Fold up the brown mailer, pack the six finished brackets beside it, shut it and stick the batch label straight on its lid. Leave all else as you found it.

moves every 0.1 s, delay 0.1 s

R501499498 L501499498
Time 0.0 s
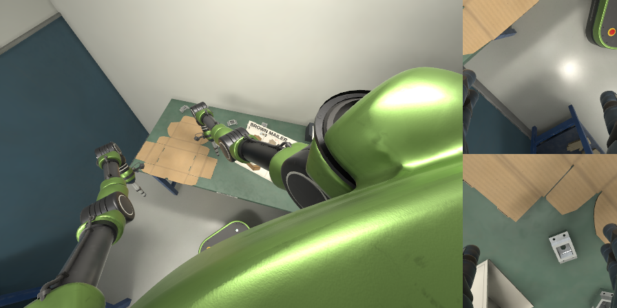C561 R472714384500600500447500585126t500425646i512574647m488574647e506628329 L378714326500600500553500415126t500575645i512426647m488426647e412628271 E467561

E510500
E536501
E568501
E596502
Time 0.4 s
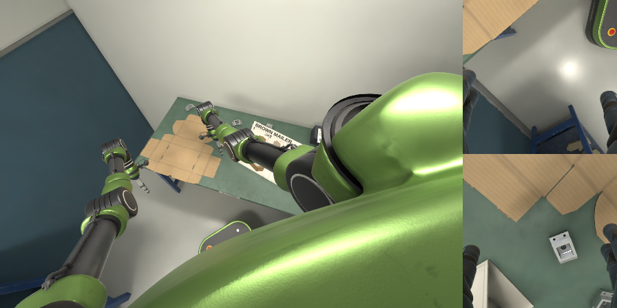C562 R490714386500600500458500591126t500425646i512574647m488574647e517628328 L390714339500600500543500410126t500575645i512426647m488426647e417628281 E474562

E606502
E595502
E565501
hold
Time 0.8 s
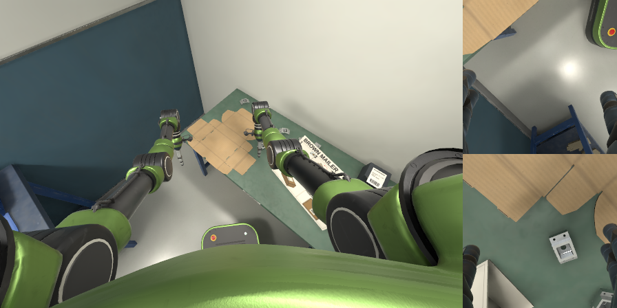C562 R546714379500600500494500600126t500425646i512574647m488574647e550628316 L435714372500600500507500400126t500575645i512426647m488426647e440628308 E496562

hold
hold
hold
hold
hold
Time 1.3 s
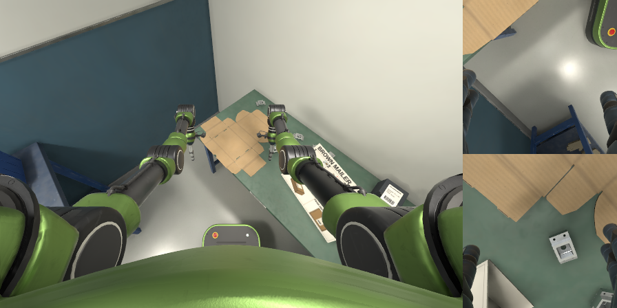C562 R557714375500600500501500600126t500425646i512574647m488574647e556628311 L446714377500600500499500400126t500575645i512426647m488426647e446628313 E500562

R497495504502506503500 L504496503503506502500
R495493509504512505500 L508493508506512503500
R493490513505517507500 L511492512508516504500
R493491514505519508500 L511492513508517505500
R492490514505519509500 L511492514508517505500
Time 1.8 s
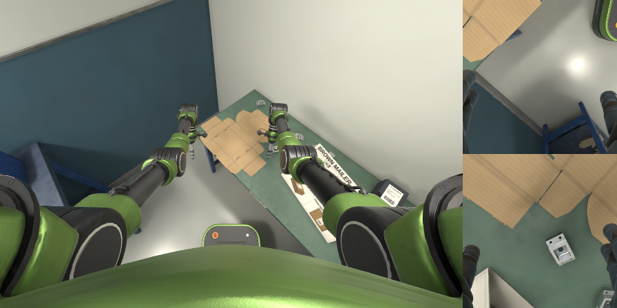C562 R556713378496600503512497599126t500425646i512574647m488574647e557627311 L448712380498600505488505401126t500575645i512426647m488426647e448629311 E500562

R492491514505519509500 L510491514508517505500
R491491514505519509500 L510492514508517505500
R491491514505519508500 L510492513508517505500
R491490514506519508500 L510492513508518505500
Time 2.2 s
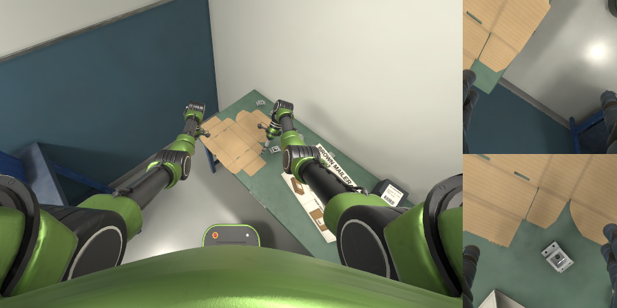C562 R552710384487599511535494593126t500425646i512574647m488574647e559628311 L452710385494599515468513406126t500575645i512426647m488426647e451631309 E500562

R491491514506519508500 L510492513509518505500
R491491514506519509500 L511492514509517505500
R490491514505518509500 L510492514509517505500
R491491514505518509500 L510492514508517505500
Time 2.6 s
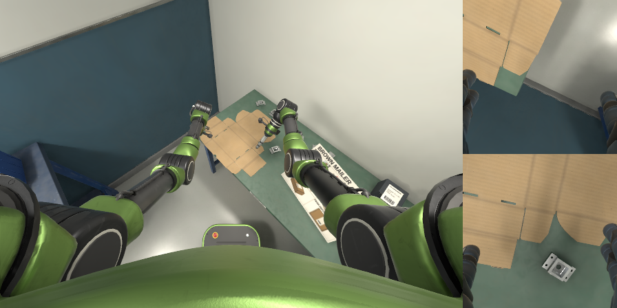C562 R549707390482596521556493583126t500425646i512574647m488574647e561630309 L455707390493596526448519417126t500575645i512426647m488426647e454633306 E500562

R490491514505518508500 L510492513508517505500
R490491514506519508500 L510492514508517505500
R490491514506519508500 L510493513508518505500
R490491513506519508500 L509493513509518505500
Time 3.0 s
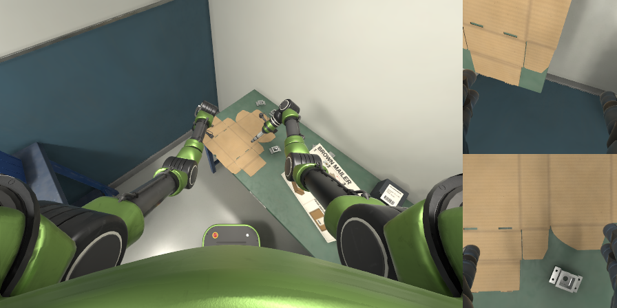C562 R546704395479593531573494568126t500425646i512574647m488574647e561633306 L459705396494593536431523431126t500575645i512426647m488426647e457635304 E500562

R490491514506519508500 L509493513509518505500
R490491514506519509500 L509492514509517505500
R490492514505519509500 L509492514508517505500
R490492514505518509500 L509492514508517504500
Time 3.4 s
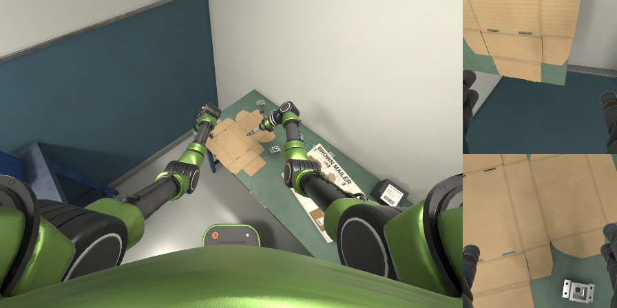C562 R543701401478588542587498549126t500425646i512574647m488574647e561636301 L463703401497589546417524449126t500575645i512426647m488426647e458637301 E500562

R489491514506518508500 L510493514508517504500
R489491514506519508500 L509493514509517505500
R489491514506519508500 L509493514509518505500
R490491514506519508500 L509492514509518505500
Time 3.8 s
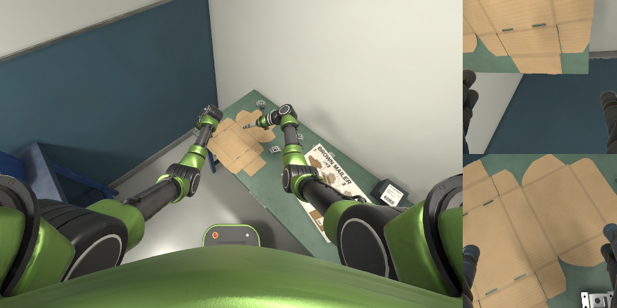C562 R539699407480583551596505529126t500425646i512574647m488574647e560639297 L466700407503584554408523469126t500575645i512426647m488426647e458638298 E500562

R489491514506519508500 L509492514509517505500
R489492514505519508500 L509492514508517505500
R490492514505518508500 L508493513508516504500
R493494509504512506500 L505495509506512503500
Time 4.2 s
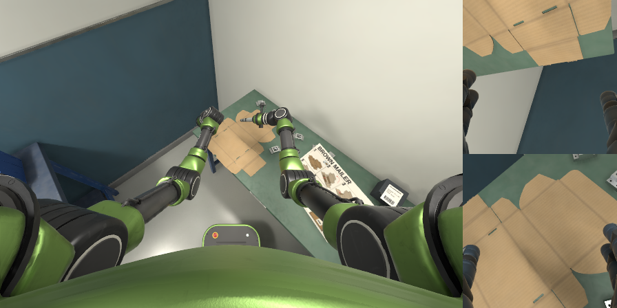C562 R536696412485578560599513507126t500425646i512574647m488574647e557641294 L470698412510578561402520492126t500575645i512426647m488426647e458640296 E500562

L502497504
hold
hold
R500499499
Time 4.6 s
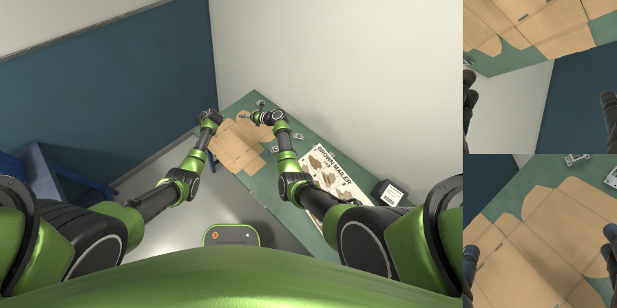C562 R535694415488576564598518497126t500425646i512574647m488574647e556642293 L471697415515576564402517503126t500575645i512426647m488426647e458640295 E500562

hold
hold
hold
R499498498 L499499498
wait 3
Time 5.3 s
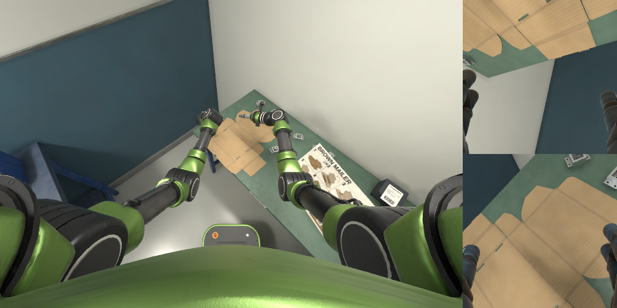C562 R535694415488575565598518498126t500425646i512574647m488574647e556642292 L471697415515576564402517503126t500575645i512426647m488426647e458640295 E500562

hold
B500504497
L500498499 B501510491
B502518484
B502526478
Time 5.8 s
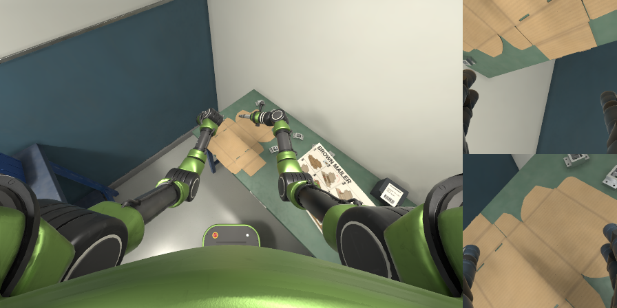C562 R534694415488575565598518498126t500425646i512574647m488574647e554642292 L471696415515576564401517503126t500575645i512426647m488426647e456640296 E500562

B503533472
R496498499 B504540466
B505546461
B505551456
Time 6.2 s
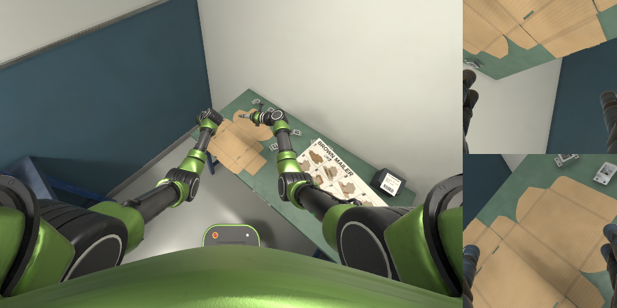C562 R534694415488575565598518498126t500425646i512574647m488574647e555642293 L471696415515576564402517503126t500575645i512426647m488426647e457640296 E500562

B506556451
B507560447
B508564444
L498500499 B508567442
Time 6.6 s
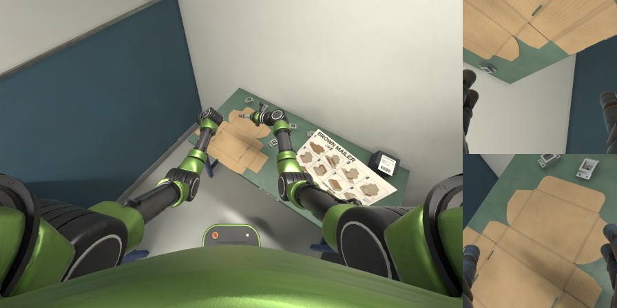C562 R534694415488575565598518498126t500425646i512574647m488574647e555642293 L471696415515576564401517503126t500575645i512426647m488426647e457640296 E500562

B509569440
B509570439
B509571439
B508571439
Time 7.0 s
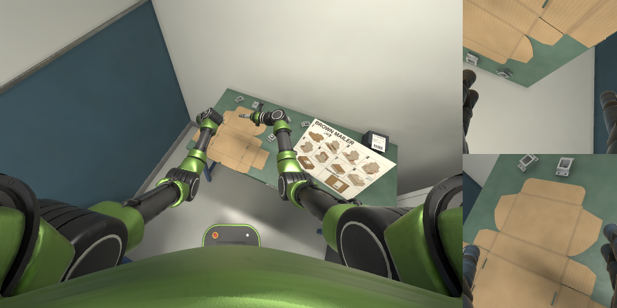C562 R534694415488575565598518498126t500425646i512574647m488574647e556642293 L471696415515576564402517503126t500575645i512426647m488426647e458640296 E500562

B508569440
B508567442
B508564444
B508561447
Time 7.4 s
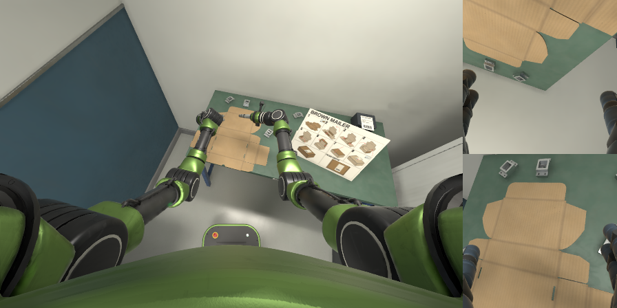C562 R535694415488575565598518498126t500425646i512574647m488574647e557642293 L471696415515576564402517503126t500575645i512426647m488426647e458640296 E500562

B507556451
B506551455
B504546460
B504540466
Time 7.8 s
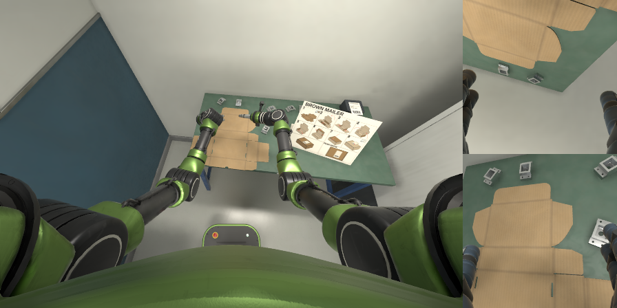C562 R535694415488575564598518498126t500425646i512574647m488574647e557642293 L472697415515576564402517503126t500575645i512426647m488426647e459640295 E500562

B503533472
B502526477
B501519483
B501511490
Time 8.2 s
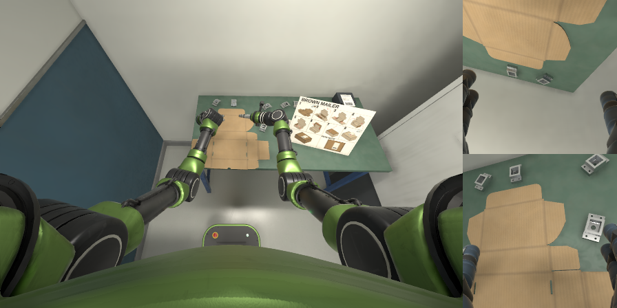C562 R535694415488575565598518498126t500425646i512574647m488574647e557642293 L472697415515576564402517503126t500575645i512426647m488426647e459640295 E500562

hold
hold
hold
hold
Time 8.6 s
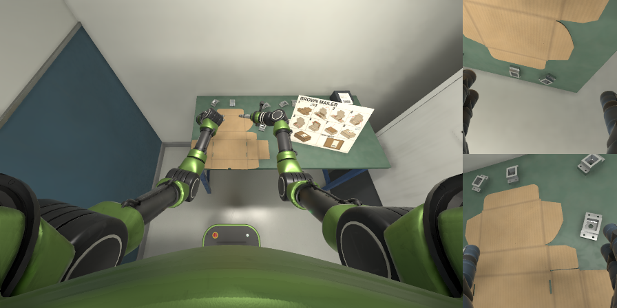C562 R534694415488575565598518498126t500425646i512574647m488574647e556642292 L471696415515576564402517503126t500575645i512426647m488426647e458640295 E500562

hold
hold
R499500499 L499500499
R500505499e500505503 L500505499e500505503
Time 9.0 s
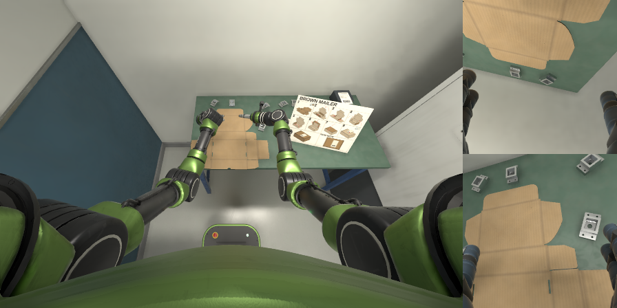C562 R534694415488575565598518498126t500425646i512574647m488574647e556642293 L471696415515576564402517503126t500575645i512426647m488426647e458640295 E500562

R500514499e500513503 L500514499e500513502
R500523499e500521503 L500523499e500521503
R500529499e500524503 L500530499e500524503
R500530499e500525503 L500530499e501525503
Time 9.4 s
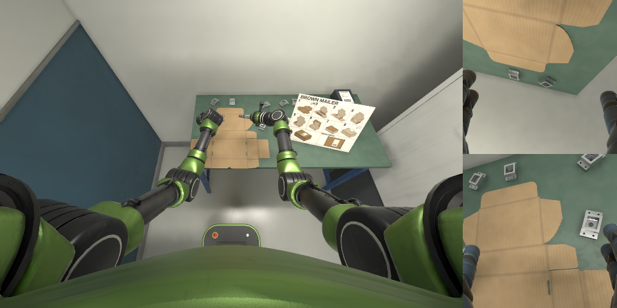C562 R534695415488575565598518498126t500425646i512574647m488574647e556642293 L471697415515576564402517503126t500575645i512426647m488426647e458640295 E500562

R499528499e500525503 L499529499e501525503
R499525498e500525502 L499524499e500525502
R499519498e500525501 L499518498e500525501
Re500517501 L500510498e500517501
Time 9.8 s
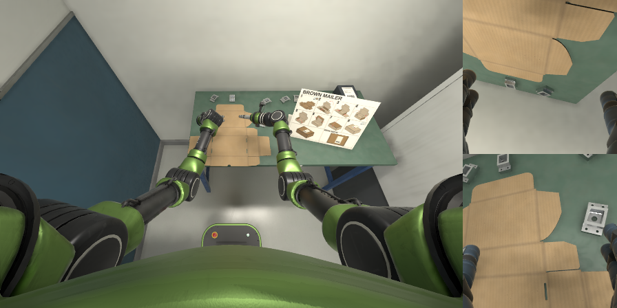C562 R534696415488575565598518497126t500425646i512574647m488574647e556642293 L471698415515576564402517503126t500575645i512426647m488426647e458640295 E500562

R500503499
hold
hold
R498517498 L496517498
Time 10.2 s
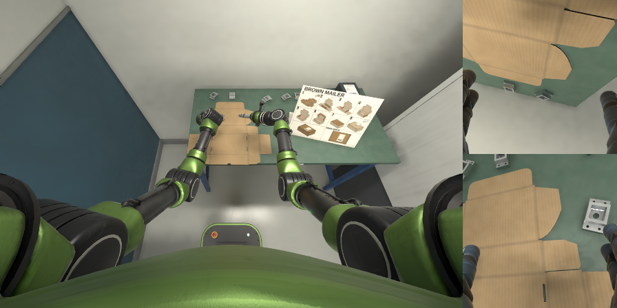C562 R534694415488575565598518498126t500425646i512574647m488574647e556642293 L471696415515576564402517503126t500575645i512426647m488426647e458640295 E500562

R495535497 L493534496
R493549496 L490549495
R493550496 L490549495
R495541496 L493540496500499500500
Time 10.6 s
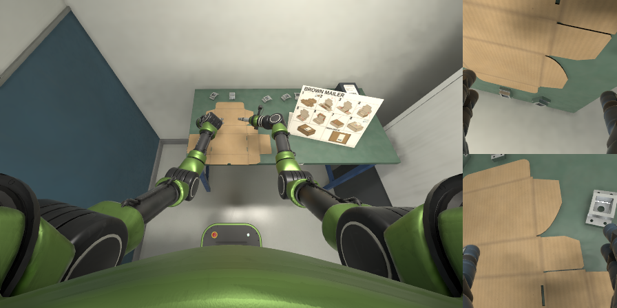C562 R533706415488575564598518498126t500425646i512574647m488574647e556640296 L469708414515576564402517503126t500575645i512426647m488426647e457639297 E500562

R497529497 L496529496
R499520497 L498520497
R500516497 L499517496
R500515497 L499515497
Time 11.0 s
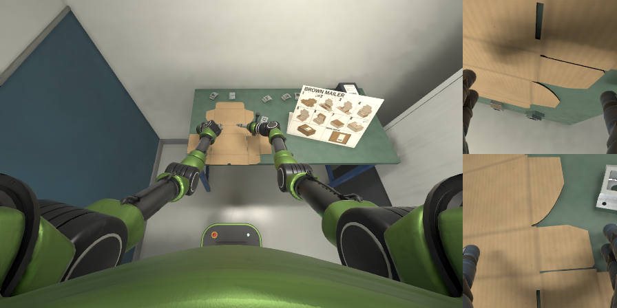C562 R532716414488575565598518498126t500425646i512574647m488574647e555637300 L468718413514576564401517502126t500575645i512426647m488426647e458637300 E500562

R500514498 L500514498
R500510498 L500510498
hold
hold
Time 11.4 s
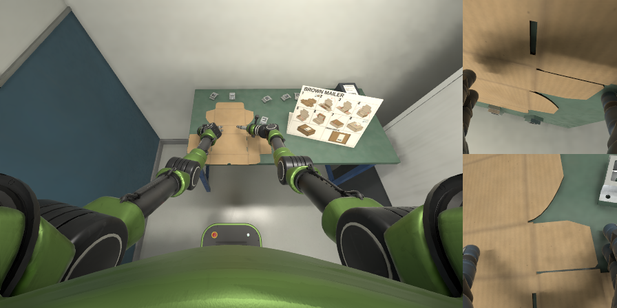C562 R532720416489575565599516498126t500425646i512574647m488574646e555633308 L468721415513575565401516502126t500576645i512426647m488426647e459634306 E500562

hold
Lt500499501
Rm500499501
R501503495 L499505497
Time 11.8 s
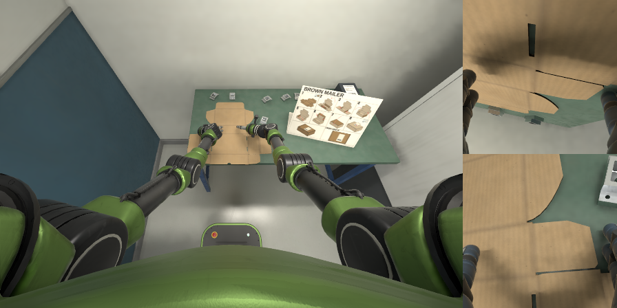C562 R532720416491575565599515497126t500425646i512574647m488575646e555633308 L468721415513575565401514503126t500576645i512426647m488426647e460633307 E500562

R501500493 L499501495
R501498490 L499499492t500498500
R500498486m500499500 L499499488
R500498481498499503500 L499499483498500497500
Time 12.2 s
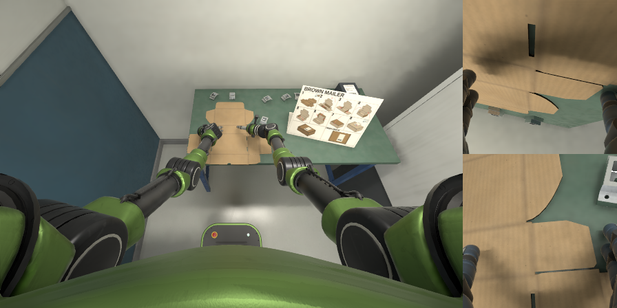C562 R532719414490576565599515498126t500425646i512574647m488574647e555637301 L468721412513576564401515503126t500575646i512426647m488426647e458637300 E500562

R500498477496499502500 L500499478496500497500
R500499476494499502500 L500500476494501498500
R500499477493499501500 L500500476493501499500
R500499478492499501500 L500500476492501499500
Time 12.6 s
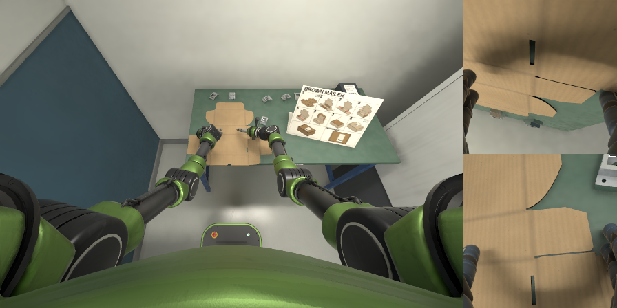C562 R532719408488578562599517498126t500425646i512574647m488573647e555641295 L467721407514578561401516502126t500574646i512426647m488426647e457641295 E500562

R500500478492498500500 L500500476492501499500t500501500
R500500477492498501500m500501500 L499500475492501499500
R500500477492498500500 L499500475492501499500
R499500477492499500500 L500500475492501499500
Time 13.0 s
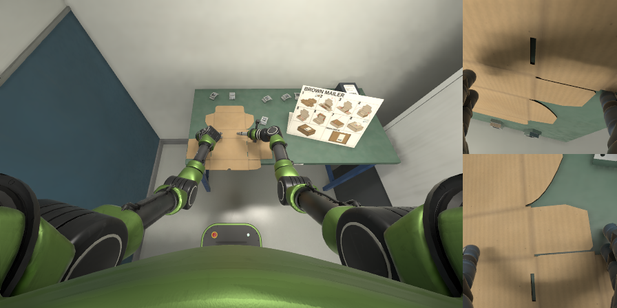C562 R532719400487583554599517499126t500425646i512574647m488573647e555644289 L467721400515583554401516502126t500575645i512426647m488426647e456644289 E500562

R499500477492499500500 L500500476491501499500
R499500478492499501500 L500500476491501499500
R500500478492499501500 L500500476492501499500
R500500482494499501500 L500501479493501499500
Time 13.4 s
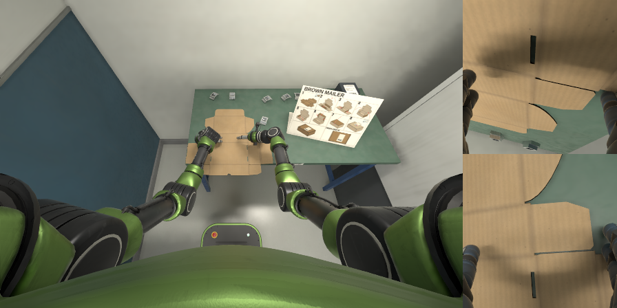C562 R531720393486588546599517499126t500425646i512574647m488574647e556646285 L467721392516587546401517502126t500575645i512426647m488426647e454646285 E500562

R500500488
Rm500499500 L500501493
R499500498499500500500
hold
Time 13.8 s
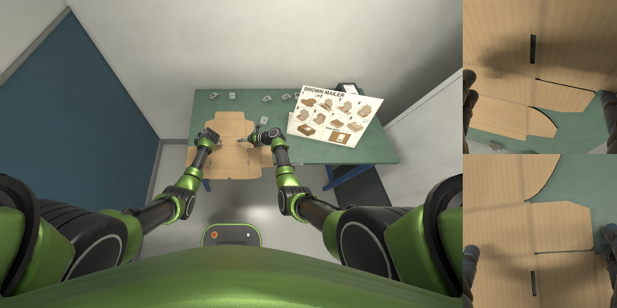C562 R531720388485590541598517499126t500425646i512574647m488574647e556647282 L467721387516590541401517502126t500576645i512426647m488426647e454648282 E500562

hold
R500489501 L500489500
R499480501 L500478501
R495477494502500499500 L500468503
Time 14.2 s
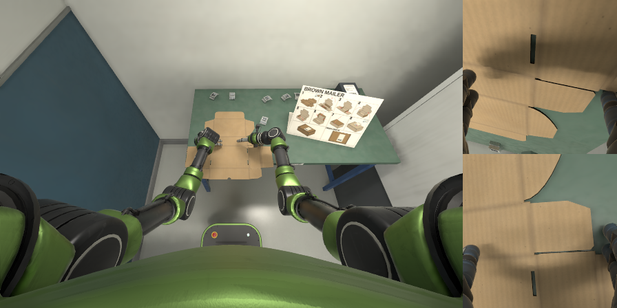C562 R531719388485590540599517499126t500425646i512574647m488574646e555647282 L467720387516590540401517502126t500575645i512426647m488426647e454648282 E500562

R489483481503499496500 L499469503t500497500i500503500m500503500
R481493465503498494500 L499476502500502498500t500493503i500505502m500505502
R477499454504498492500 L498485502501504496500t500497500i500503500m500503500
R474504447505497491500 L497492502501505495500t500495501i500504501m500504501
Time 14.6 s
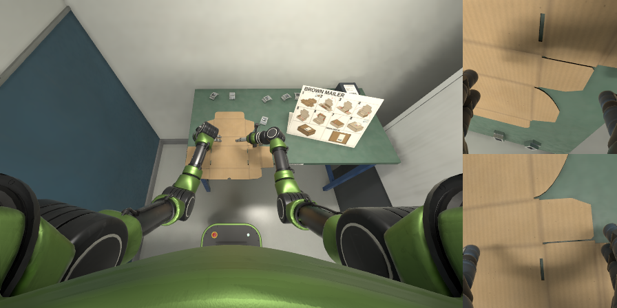C562 R528713384488590542599514500126t500425646i512574647m488574647e554650274 L467710388517590540402518502126t500572646i512428647m488428647e453648281 E500562

R473505445505497491500 L496495502501505494500t500487503i500511503m500511503
R473506445505497491500 L496495503501505494500t500498499i500503499m500503499
R474507447505498491500 L497496503501506494500t500500498
R480511459504498493500 L497496503501506495500t500503497i500498498m500498498
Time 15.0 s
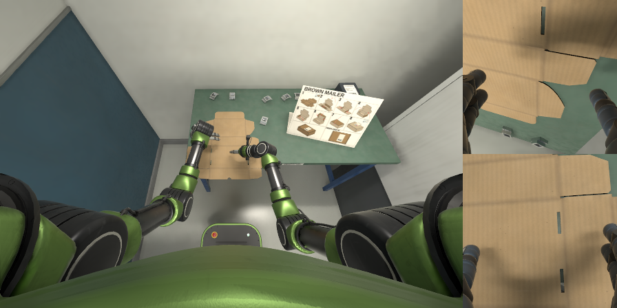C562 R519715366496588547600503503126t500425646i512574647m488574647e553654256 L466708389526588540403524508109t500563648i512436649m488436649e452648281 E500562

R487515472 L497496503501506495500t500499499i500502499m500502499
R494518486501499498500 L497496503501505495500t500496500i500504500m500504500
R498518494 L497497503501505494500t500496500
R499515498500500499500 L497497503501506494500t500496500i500504500m500504500
